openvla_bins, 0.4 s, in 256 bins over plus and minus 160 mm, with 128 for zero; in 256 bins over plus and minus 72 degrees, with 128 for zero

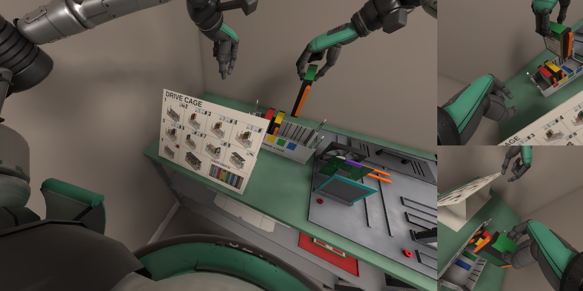R 291 -223 465, 8 55 83, -88 -35 32, 20, tips 16 29 124, 24 65 125, 6 65 125, -10 43 56, -22 41 51. L 26 -227 452, 2 64 77, -52 66 -54, 9, tips 15 -30 124, 15 -63 125, 6 -44 74, -10 -40 66, -21 -39 59. Base. Head 17 49. Camera 563, 0 -64 -77

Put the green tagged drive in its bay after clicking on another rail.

128 128 128 128 128 128 14 128 128 128 128 128 128 128 128 128 128 128 128 128 128 128 128 128 128 128 128 128 23 128 128 128 128 128 128 128 128 128 128 128 128 128 128 128 128 128 128 128 128
